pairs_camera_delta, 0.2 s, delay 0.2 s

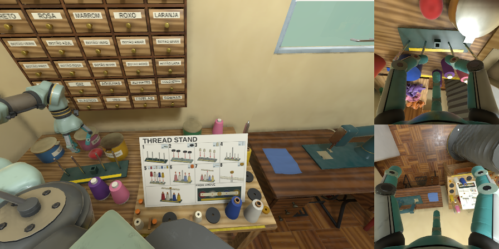R 456 110 70, 0 77 64, -82 -36 43, 142, tips 0 -82 147, 71 41 147, -71 41 147. L -467 92 675, 5 84 53, 74 -39 55, 40, tips 0 28 147, 25 -14 147, -24 -14 146. Base. Camera 1534, 0 -76 -65

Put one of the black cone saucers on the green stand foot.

R: position x=+0 y=+0 z=+0 rotation rx=+0.0 ry=+0.0 rz=+0.0 middle middle_x=+0 middle_y=+0 middle_z=+0 | L: position x=+10 y=+2 z=-7 rotation rx=-0.1 ry=+0.0 rz=+0.0 grip=+1 index index_x=+0 index_y=+0 index_z=+0 middle middle_x=+0 middle_y=+0 middle_z=+0 | base forward=+0 left=+0 turn_left=+0.0
